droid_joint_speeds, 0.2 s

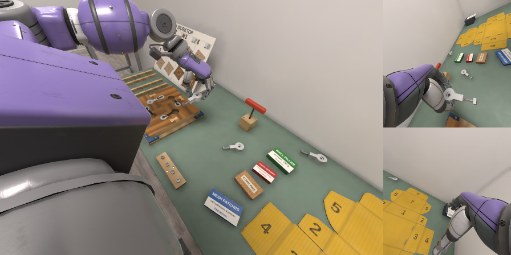R joints 89 123 -32 126 109 -79 24, 277 -417 399, 0 0 -100, 99 -17 0, 96, tips 15 -12 123, 21 106 124, 4 106 125, -13 107 122. L joints 78 100 -61 111 117 -54 -41, 385 389 195, 0 0 -100, -72 70 0, 28, tips 15 -24 124, 24 -68 125, 6 -67 125, -10 -43 55. Torso joints 470. Base. Head 53 49. Camera 114 62 506, 39 52 -76, 80 -60 0

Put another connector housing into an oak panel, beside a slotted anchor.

[0.00, 0.00, 0.00, 0.00, 0.00, 0.00, 0.00, 0.00, 0.000, 0.000, 0.000, 0.000, 0.000, 0.000, 0.000, 0.000, 0.000, 0.000, 0.000, 0.000, 0.04, 0.01, 0.09, 0.00, 0.02, -0.11, 0.05, 0.86, 0.000, 0.000, 0.000, 0.000, 0.000, 0.000, 0.000, 0.000, 0.000, 0.000, 0.000, 0.000, 0.000, 0.000, 0.000, 0.00, 0.00, 0.00]
